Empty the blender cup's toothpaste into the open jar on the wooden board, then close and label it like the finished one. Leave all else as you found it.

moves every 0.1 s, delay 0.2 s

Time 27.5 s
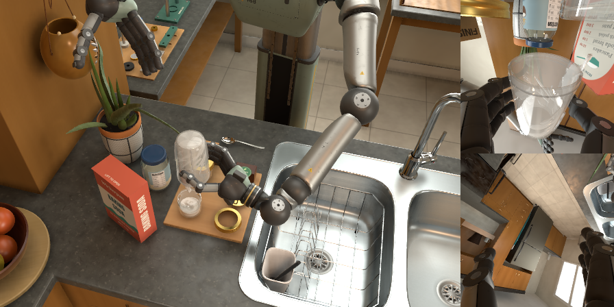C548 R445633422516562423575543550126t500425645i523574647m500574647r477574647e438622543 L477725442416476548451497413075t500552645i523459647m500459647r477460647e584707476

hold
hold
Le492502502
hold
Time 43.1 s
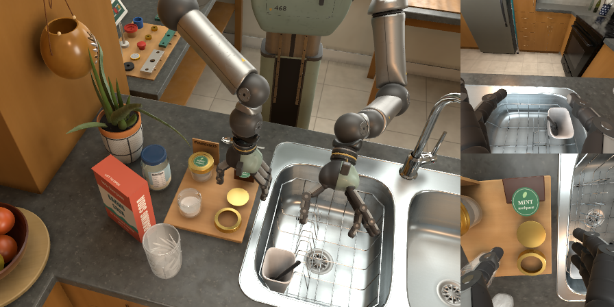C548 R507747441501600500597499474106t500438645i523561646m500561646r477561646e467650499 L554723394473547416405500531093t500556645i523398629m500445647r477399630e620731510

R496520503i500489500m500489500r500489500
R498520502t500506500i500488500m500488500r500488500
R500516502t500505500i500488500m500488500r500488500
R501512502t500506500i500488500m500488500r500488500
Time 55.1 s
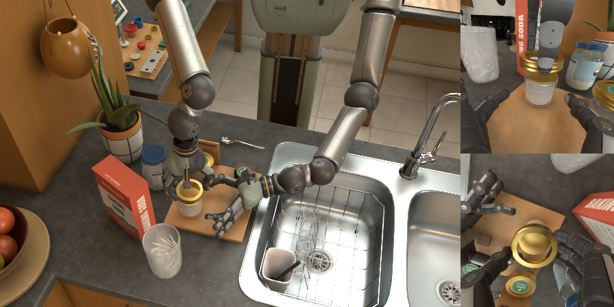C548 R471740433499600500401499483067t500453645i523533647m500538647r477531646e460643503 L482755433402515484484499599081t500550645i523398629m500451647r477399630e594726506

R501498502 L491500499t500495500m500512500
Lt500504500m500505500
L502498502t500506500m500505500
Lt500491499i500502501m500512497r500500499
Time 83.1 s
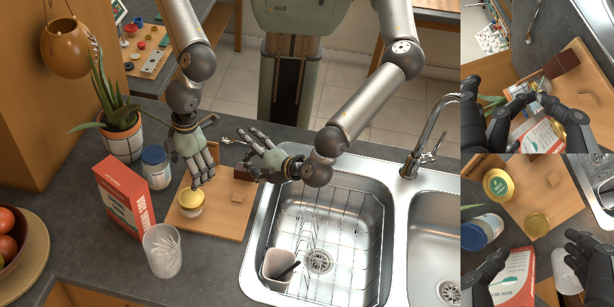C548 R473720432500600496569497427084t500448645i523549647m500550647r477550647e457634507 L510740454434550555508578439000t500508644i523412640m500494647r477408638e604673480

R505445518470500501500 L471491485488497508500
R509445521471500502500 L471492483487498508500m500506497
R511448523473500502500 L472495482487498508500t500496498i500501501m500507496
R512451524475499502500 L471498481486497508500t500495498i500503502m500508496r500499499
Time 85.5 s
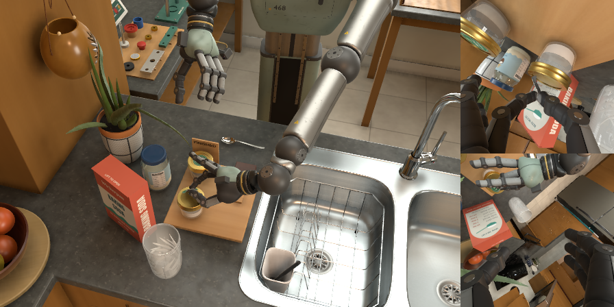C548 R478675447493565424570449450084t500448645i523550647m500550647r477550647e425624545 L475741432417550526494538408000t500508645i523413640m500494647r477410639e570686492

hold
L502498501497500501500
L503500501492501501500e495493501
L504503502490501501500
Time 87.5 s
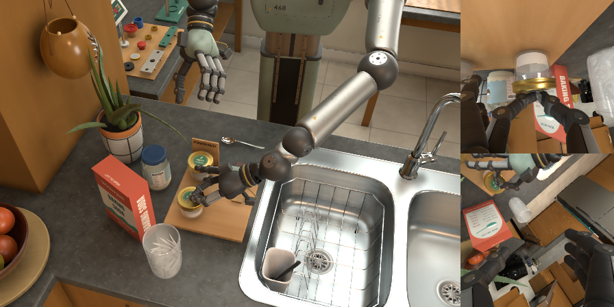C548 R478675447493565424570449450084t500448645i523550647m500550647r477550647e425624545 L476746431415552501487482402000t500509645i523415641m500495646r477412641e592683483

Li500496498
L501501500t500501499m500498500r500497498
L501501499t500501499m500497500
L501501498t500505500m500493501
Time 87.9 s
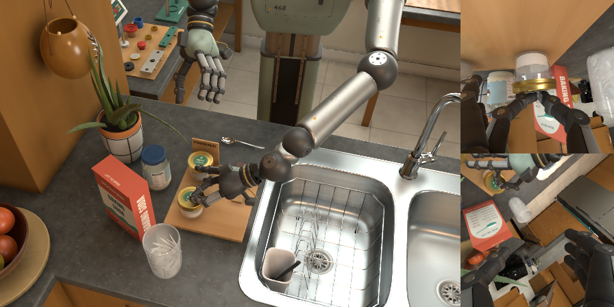C548 R478675447493565424570449450084t500448645i523550647m500550647r477550647e425624545 L476746431415552501488482402000t500511645i523413641m500495646r477411640e592683483

L501501497t500509500i500492495m500487501r500494495
L501500496t500514500i500489492m500482501r500491493
L502500495t500518499i500489491m500477501
L501500495t500516499i500492493m500477502r500493494
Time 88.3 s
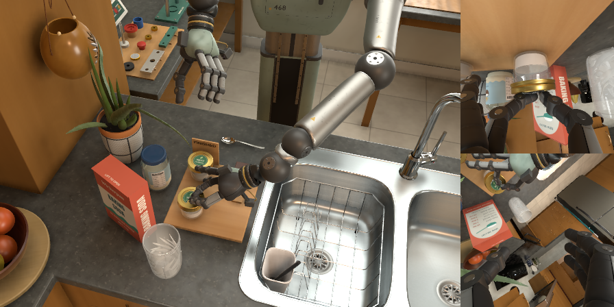C548 R478675447493564424570449450084t500448645i523550647m500550647r477550647e425624545 L476746430415552502487482402003t500513645i523411639m500493645r477408638e590684483

L501499495t500514499i500494495m500478503r500496496
L501497497t500508500i500497498m500479504r500496496
L501496500t500497501i500498499m500484504r500497498
L501495501t500493501r500498498
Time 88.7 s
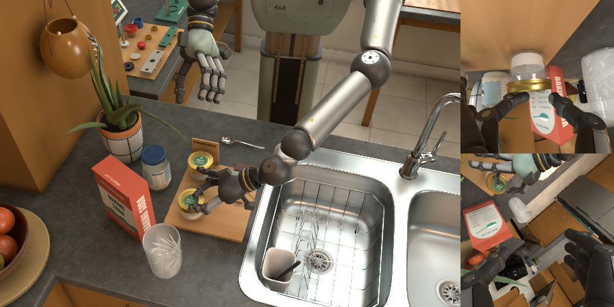C548 R478675447493565424570449450084t500448645i523550647m500550647r477550647e425624545 L476746427415552501488482402033t500529644i523400630m500478644r477402633e587683484

L501494502m500493502r500496496
L501494502m500499502r500496497
Lm500510500
Lm500513499
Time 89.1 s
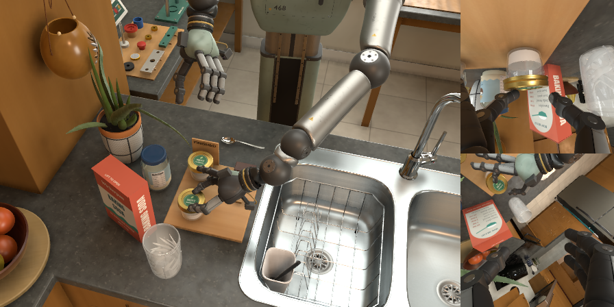C548 R478675447493565424570449450084t500448645i523550647m500550647r477550647e425624545 L476745427415553502487483402044t500526645i523397629m500464647r477401632e587682484

hold
Lm500506499
hold
hold
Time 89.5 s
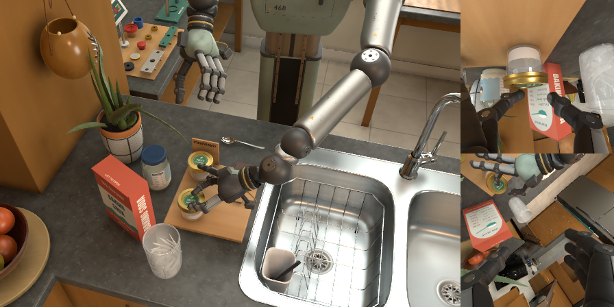C548 R478675447493565424570449450084t500448645i523550647m500550647r477550647e425624545 L475744427415553501487482402032t500524645i523397629m500475647r477397629e587682484

hold
L501498501
hold
hold
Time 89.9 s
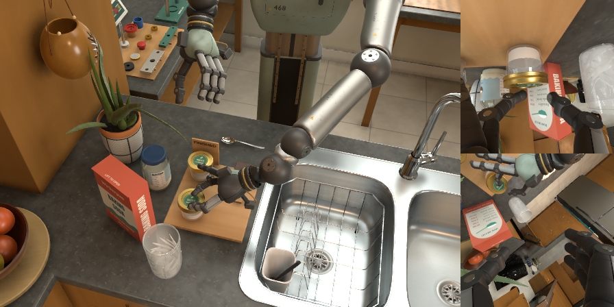C548 R478675447493565424570449450084t500448645i523550647m500550647r477550647e425624545 L475744427415553501487482402030t500524645i523398629m500477647r477397629e587682484

hold
L501502503
L499505504
L499506503
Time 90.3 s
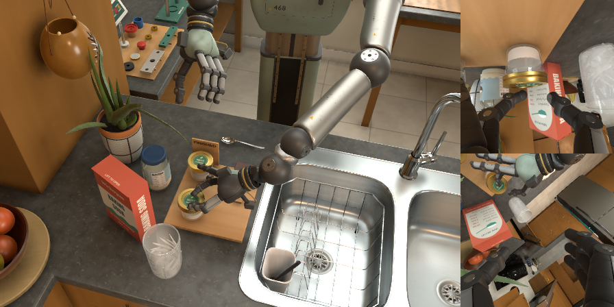C548 R478675447493565424570449450084t500448645i523550647m500550647r477550647e425624545 L475744427415553502487483402030t500524645i523398629m500477647r477397629e587682484

L501505502
hold
L503502501
L502499500
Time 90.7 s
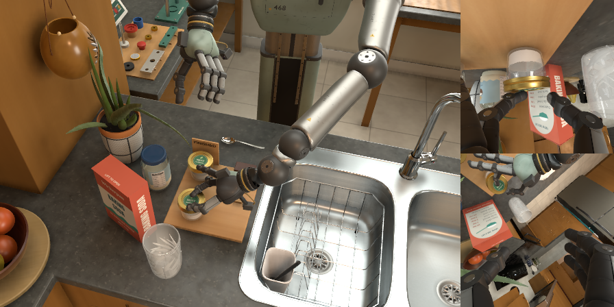C548 R478675447493565424570449450084t500448645i523550647m500550647r477550647e425624545 L474746427415552502487483402029t500524645i523398629m500478646r477397629e586683484

L502495500
L499494498
L496495496
L493499496
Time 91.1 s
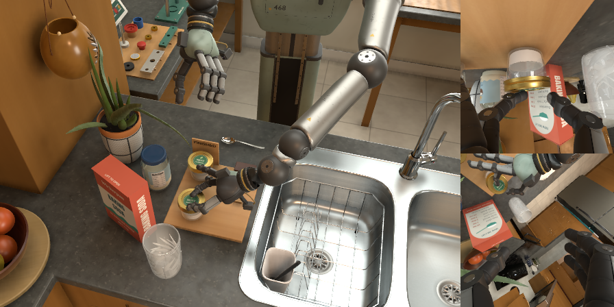C548 R478675447493565424570449450084t500448645i523550647m500550647r477550647e425624545 L475745427415553502487483402029t500524645i523398629m500478647r477397629e586683484

L493502497
L497504499
L501503501
hold
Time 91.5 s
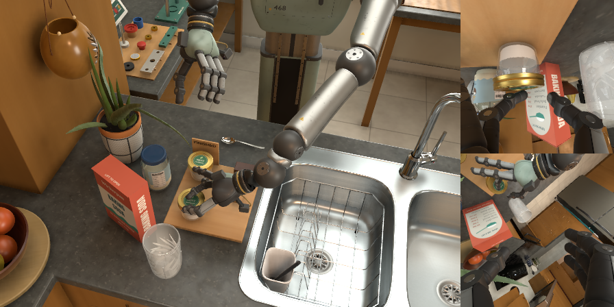C548 R478675447493565424570449450084t500448645i523550647m500550647r477550647e425624545 L472745425415553502487483402029t500524645i523398629m500478647r477397629e577684487

hold
L502499501
L503495501
L505494498
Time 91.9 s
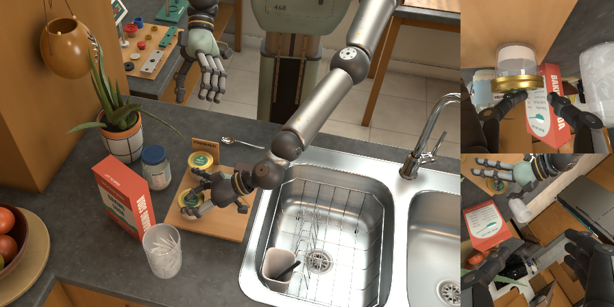C548 R478675447493564424570449450084t500448645i523550647m500550647r477550647e425624544 L471746425415552502487483402029t500524645i523398629m500478646r477397629e575684488

L508495496
L508498496
L508501495
L505504498e487508508
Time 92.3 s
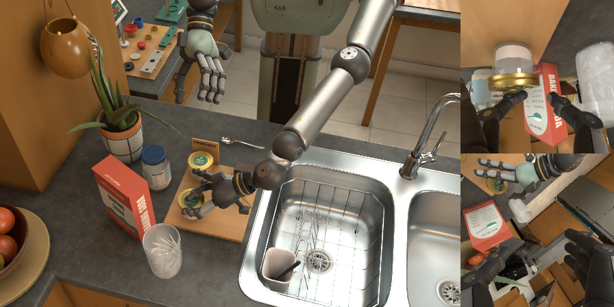C548 R478675447493565424570449450084t500448645i523550647m500550647r477550647e425624545 L472745423415553502487483402029t500524645i523398629m500477647r477397629e576683488

L503504502e493507505
Le497505503
hold
L503498502
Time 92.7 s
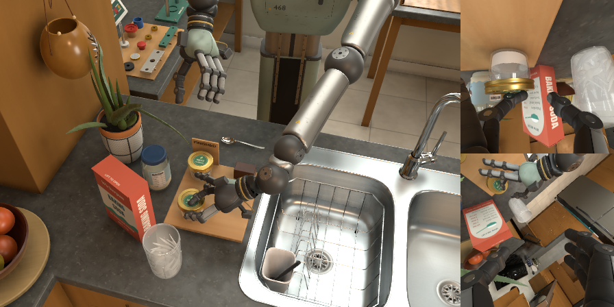C548 R478675447493565424570449450084t500448645i523550647m500550647r477550647e425624545 L474746421415553502487482402029t500524645i523398629m500478646r477397629e572685490

L503496503
L506495505
L509495508
L511497509
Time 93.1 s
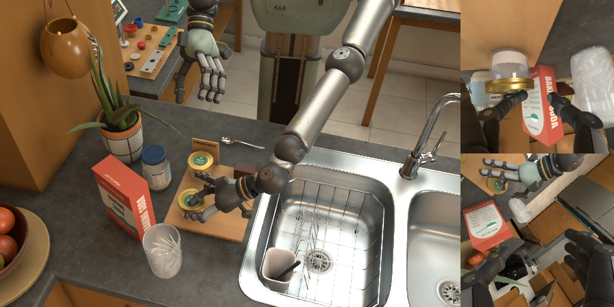C548 R478675447493565424570449450084t500448645i523550647m500550647r477550647e425624545 L474745421415553502487483402029t500524645i523398629m500478647r477397629e573685489

L510501509
L506503506
L503504503
L501503502
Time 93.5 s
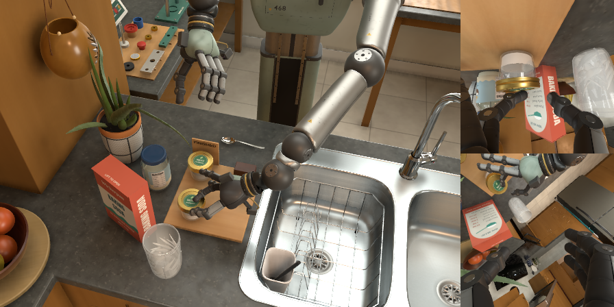C548 R478675447493565424570449450084t500448645i523550647m500550647r477550647e425624545 L477745423415553501488482402029t500524645i523398629m500478647r477397629e585682485

L501502502
L502498502
L501495502
L498494501
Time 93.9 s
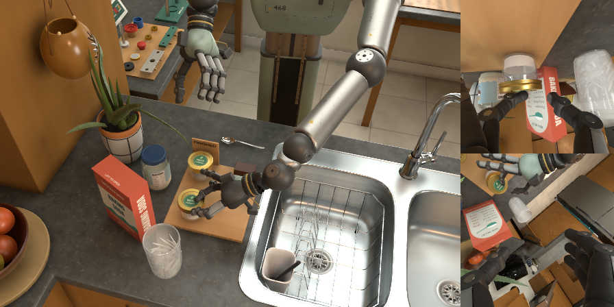C548 R478675447493564424570449450084t500448645i523550647m500550647r477550647e425624545 L477746424415552502487482402028t500524645i523398629m500478646r477397629e585683485

L496495502
L495499503
L495502504
L497504503
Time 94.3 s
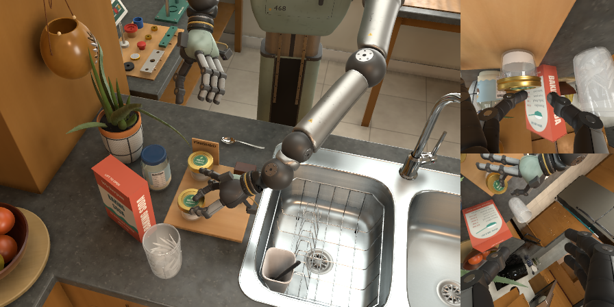C548 R478675447493565424570449450084t500448645i523550647m500550647r477550647e425624545 L476744424415553502487483402029t500524645i523398629m500478647r477397629e584682485

L500504502
hold
hold
hold
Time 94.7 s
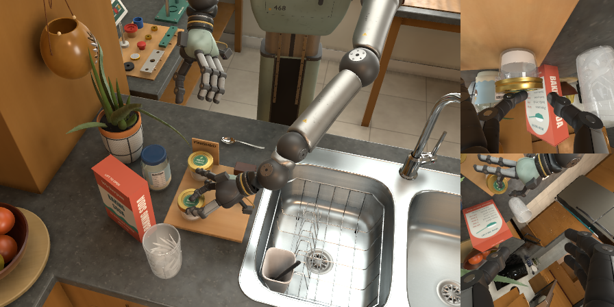C548 R478675447493565424570449450084t500448645i523550647m500550647r477550647e425624545 L474746424415552502487482402029t500524645i523398629m500478646r477397629e581683486

L503497500t500502500m500496500
L505491499t500506501m500492501
L511482500498497499500t500509500m500488500
L518477504497495498500t500511500m500489500
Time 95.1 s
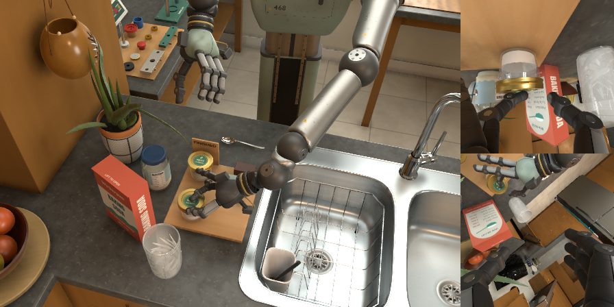C548 R478675447493565424570449450084t500448645i523550647m500550647r477550647e425624545 L474746424415553502487483402029t500524645i523398629m500478646r477397629e581683486

L529476507495492496500t500512500m500489500
L534478511494490495500t500512500m500490500
L538478513492488494500t500513500m500489500
L539478514492488494500t500513500m500489500
